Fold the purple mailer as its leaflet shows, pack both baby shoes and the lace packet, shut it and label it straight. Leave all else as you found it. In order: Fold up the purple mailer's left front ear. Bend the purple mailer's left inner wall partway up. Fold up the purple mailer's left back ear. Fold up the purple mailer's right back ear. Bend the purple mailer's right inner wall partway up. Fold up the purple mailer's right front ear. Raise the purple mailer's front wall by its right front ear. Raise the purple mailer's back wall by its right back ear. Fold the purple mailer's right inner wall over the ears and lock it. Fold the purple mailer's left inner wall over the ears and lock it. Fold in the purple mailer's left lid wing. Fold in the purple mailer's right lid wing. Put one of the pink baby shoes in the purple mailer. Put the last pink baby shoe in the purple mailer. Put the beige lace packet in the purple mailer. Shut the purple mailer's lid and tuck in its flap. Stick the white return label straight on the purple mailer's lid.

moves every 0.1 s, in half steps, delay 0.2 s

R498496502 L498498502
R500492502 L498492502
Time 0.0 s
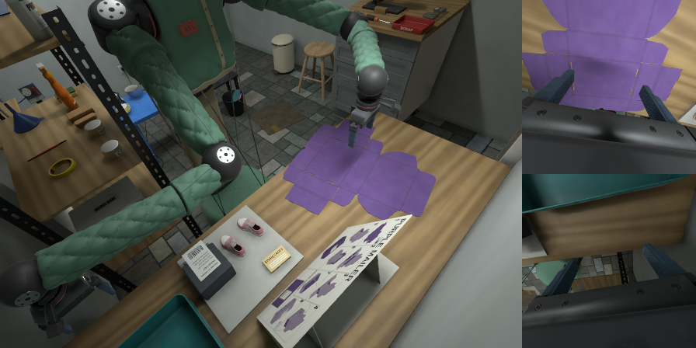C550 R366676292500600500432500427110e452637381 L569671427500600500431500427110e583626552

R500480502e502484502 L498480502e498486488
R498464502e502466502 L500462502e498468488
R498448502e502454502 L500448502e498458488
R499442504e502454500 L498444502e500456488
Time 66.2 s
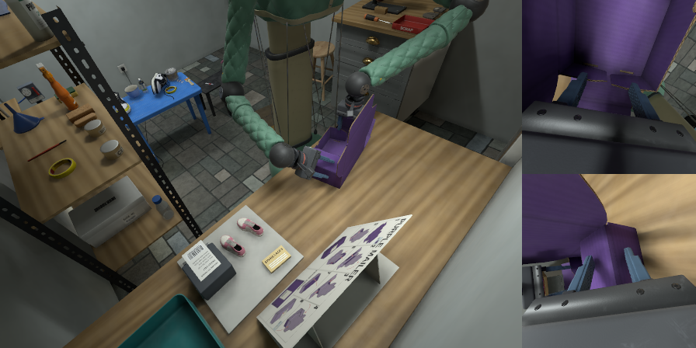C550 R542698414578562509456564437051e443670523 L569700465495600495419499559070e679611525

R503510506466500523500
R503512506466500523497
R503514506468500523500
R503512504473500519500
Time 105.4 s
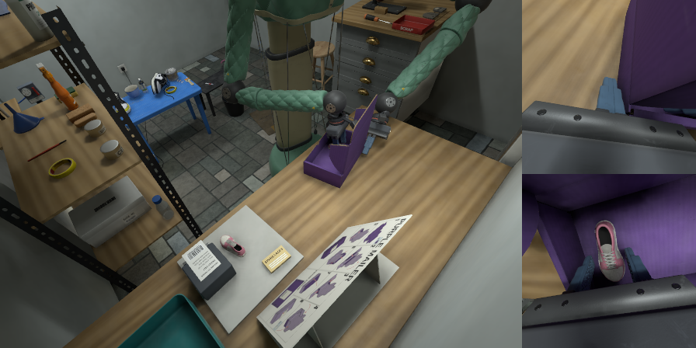C550 R560707456517598488442500418052e445672529 L582712442456564438418500558000e693613543

R435452458
R432474436
R431488420
R435492417
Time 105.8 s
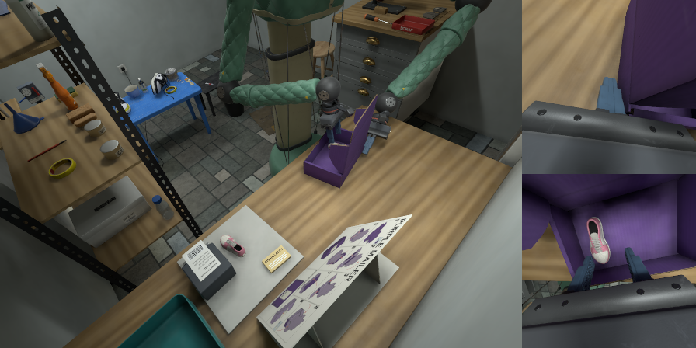C550 R550693450517598487442500418052e437668524 L582711442456564437418500558000e693613543

R437490417
R437488417
R435490419500502500500e485478464
R437492419e489480465
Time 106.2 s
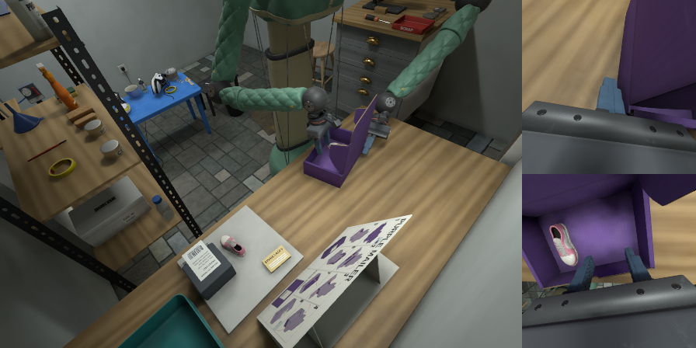C550 R534692429517598488442500418052e429662517 L582712442456564438418500558000e693613543

R440494414
R445498409
R448502412498502500500
R445500415
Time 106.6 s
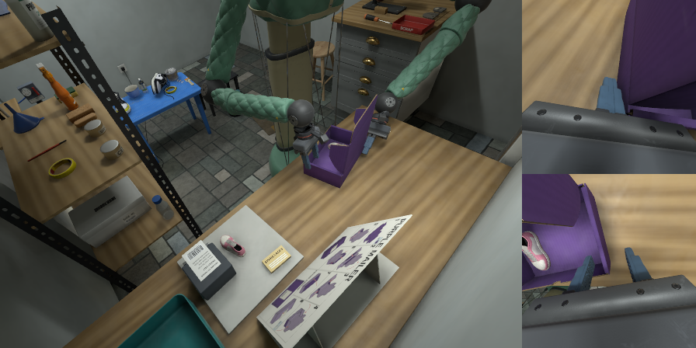C550 R522691413517598488442500419052e426657509 L582711442456564438418500558000e693613544

R436498421
R427496429500502500500
R420496434e492478471
R420496434e494480471
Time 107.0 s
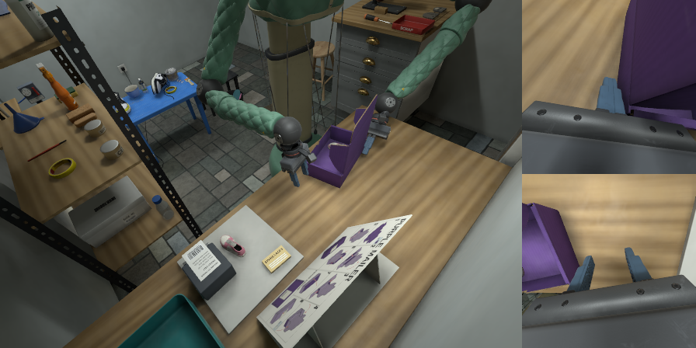C550 R509692395517598488441500419052e423652502 L582712442456564438418500558000e693613544

R422496434
R420496434498502502500
R420496434
R420494434498502500500
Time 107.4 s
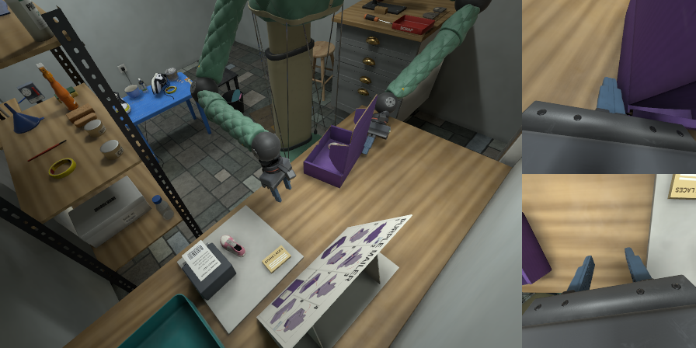C550 R492692381517598488440501420052e419647497 L582712442456564438418500558000e693613544

R420494436
R420496434
R418494433500502500500
R422496436
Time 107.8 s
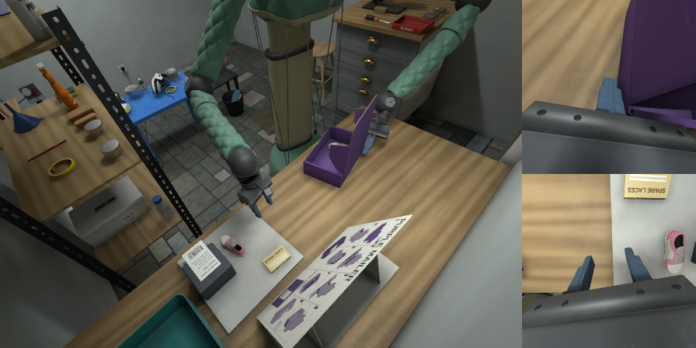C550 R475692366517598487439500420052e417641491 L582712442456564438418500558000e693613544

R422496436498502502500
R420494434
R437494449498502500500
R469494476
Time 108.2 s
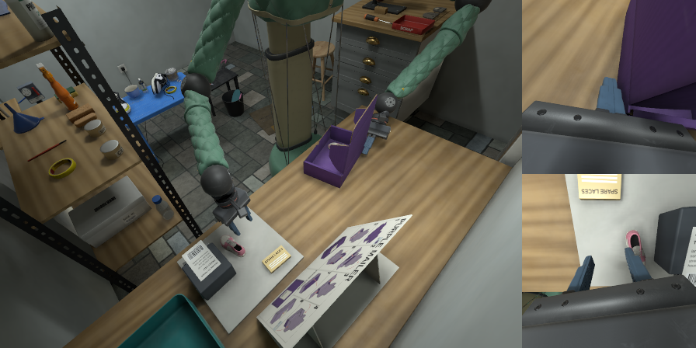C550 R457692352517598487439500421052e418634482 L582712442456564438418500558000e693613544

R496496499
hold
hold
hold
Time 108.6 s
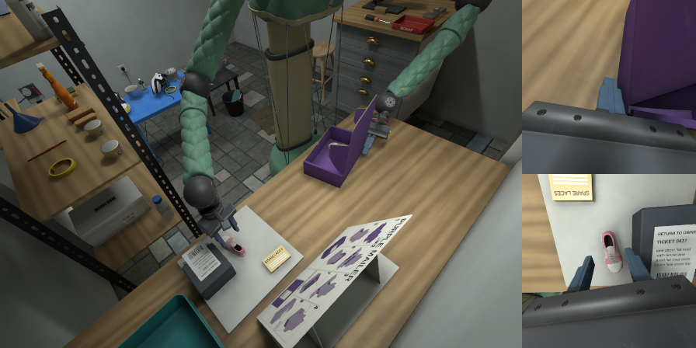C550 R451692347517598487438500421052e419633480 L582712442456564438418500558000e694613544

hold
R503496504
hold
R503496504
hold
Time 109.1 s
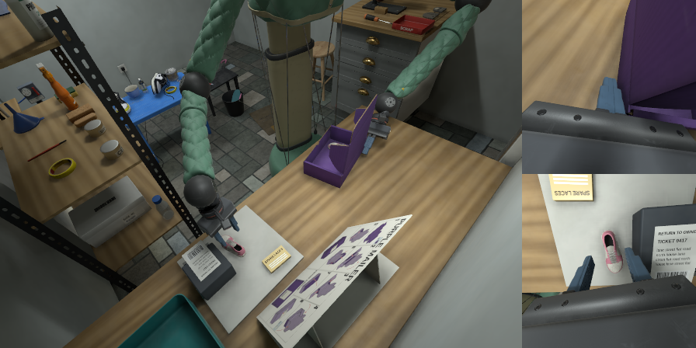C550 R451692347517598487438500422052e419633480 L582712442456564438418500558000e693613544

hold
R500532502500500502506
R500568502
R503584504
R500572502
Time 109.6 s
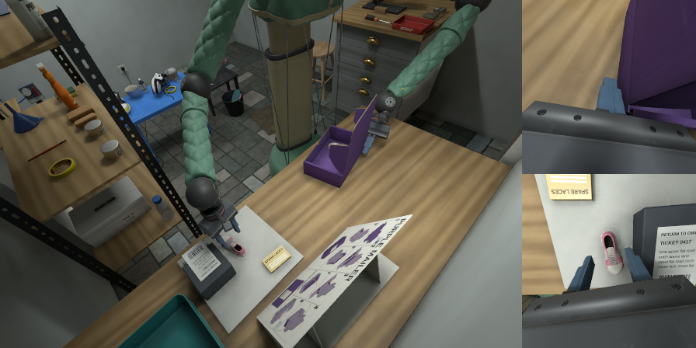C550 R452700347516598487438500421058e422634479 L582712442456564438418500558000e693613544

R501552504
R499528504
R499508504
hold
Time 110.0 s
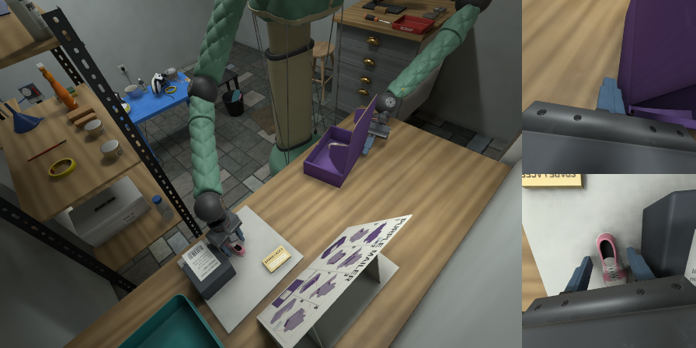C550 R451712347516598487438500421058e426637479 L582712442456564438418500558000e693613544

R501496504
hold
R500496502500500500496
R500496502
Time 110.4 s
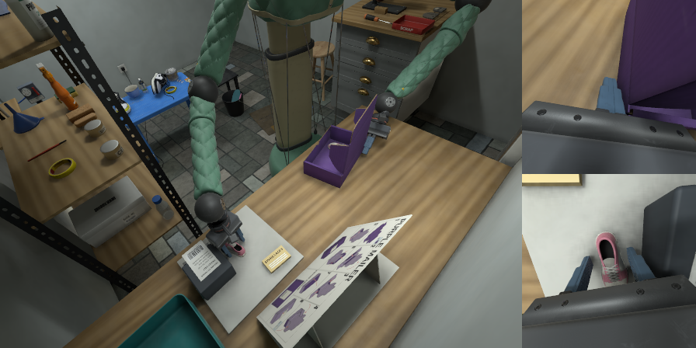C550 R451712347516598487438500421058e426637479 L582712442456564438418500558000e693613544

R501496504500500500496
R501496504500500500496
hold
R501494504500500500496
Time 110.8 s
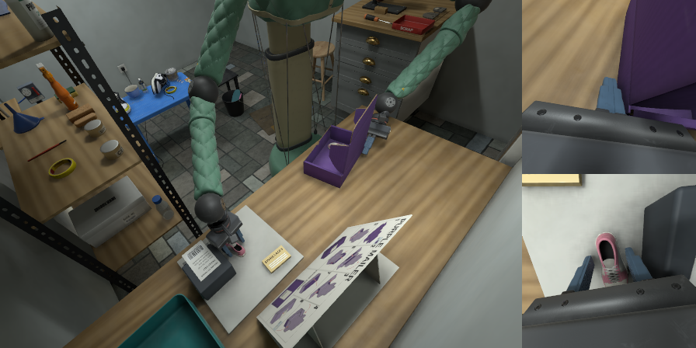C550 R451713347516598487438500421050e426637479 L582712442456564438418500558000e693613544

hold
R500496502500500500496
R500496502
R503496504498500500496
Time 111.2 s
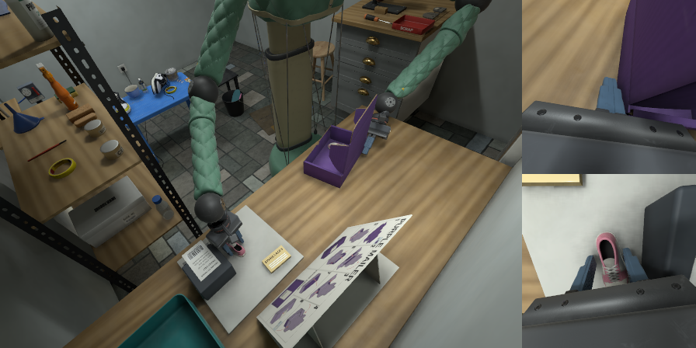C550 R451712347516598488438500421042e426637479 L582712442456564438418500558000e693613544

R501494504
R501494504500500500496
hold
R500496502500500500496
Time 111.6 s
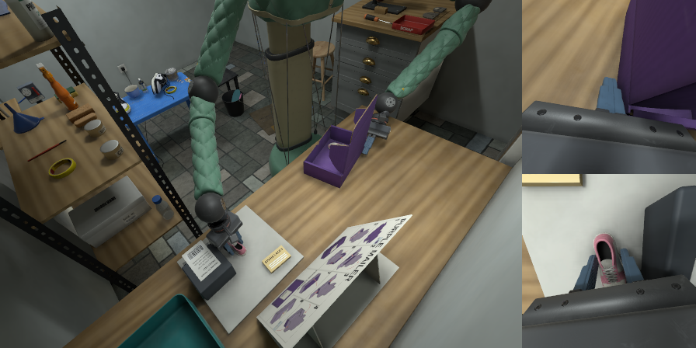C550 R451712347516598487438500421037e426637479 L582712442456564438418500558000e693613544

R500496502500502500505
hold
R501494504500500500505
hold
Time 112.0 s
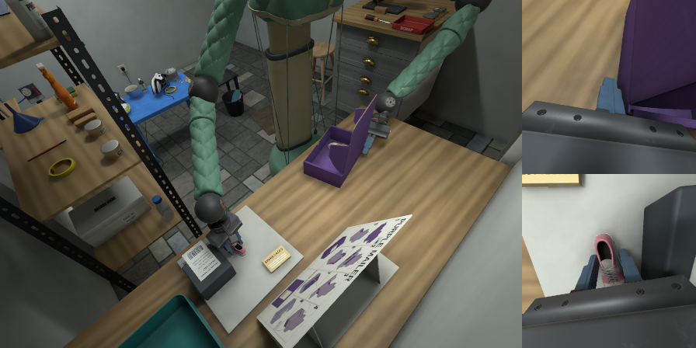C550 R452712347516598487438500422035e426637479 L582712442456564438418500558000e693613544

hold
R501496504498500500505
hold
R500496502500500500500
hold
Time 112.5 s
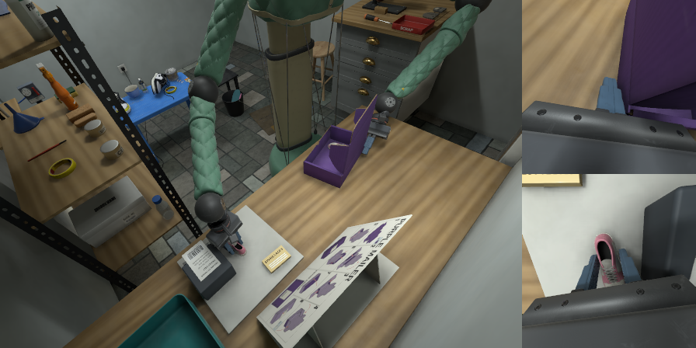C550 R452712347516598487438500422034e426637479 L582712442456564438418500558000e693613544

hold
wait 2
R499494504
hold
hold
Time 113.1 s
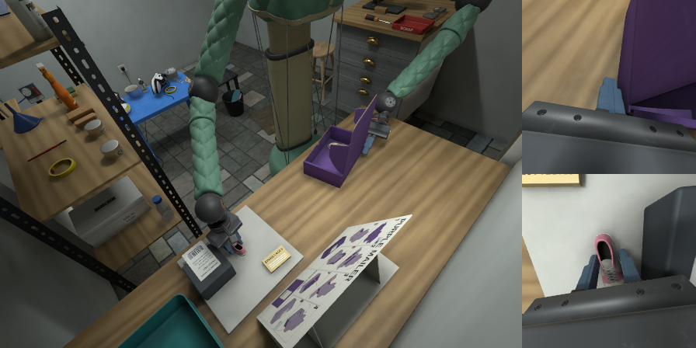C550 R452712347516598487438500422034e426637479 L582712442456564438418500558000e693613544

hold
R501484504
R503468506
R508444511
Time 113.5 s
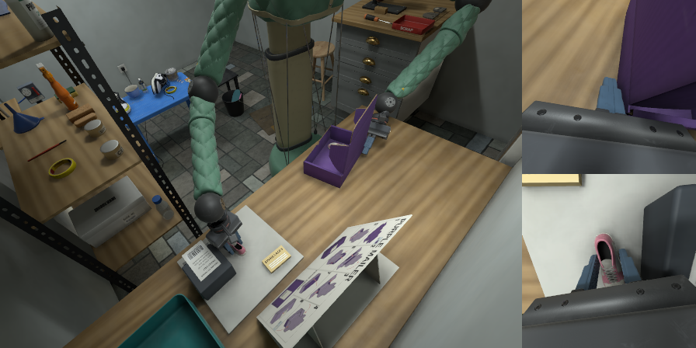C550 R451711347516598487438500422034e426637479 L582712442456564438418500558000e693613544

R518426517
R525412526
R535414534
R555446550
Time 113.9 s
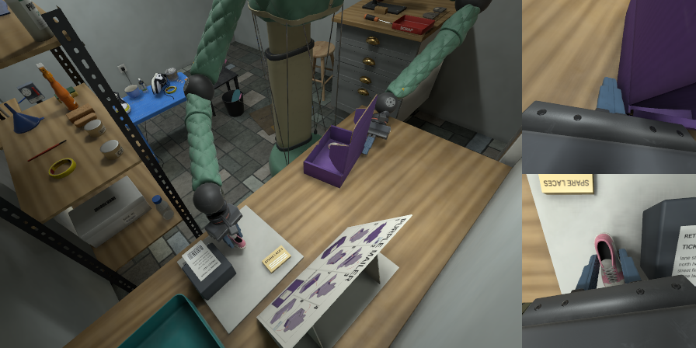C550 R455698350516598487438499422034e420635482 L582712442456564438418500558000e693613544

R573474563500498500500e509526523
R581494572
R584496573500498500500
R584496573502498498500
